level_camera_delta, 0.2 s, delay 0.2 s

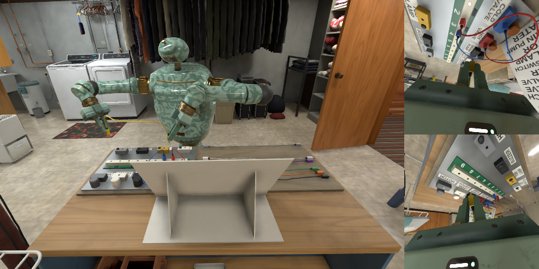R -456 350 805, 47 82 -34, 58 0 81, 12. L -142 346 708, -56 81 -15, 26 0 -97, 12. Base. Camera 537, -1 43 90, 100 3 0

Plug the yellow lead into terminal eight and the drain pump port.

R526515475500500500488 L430517467500500500488 B500500500
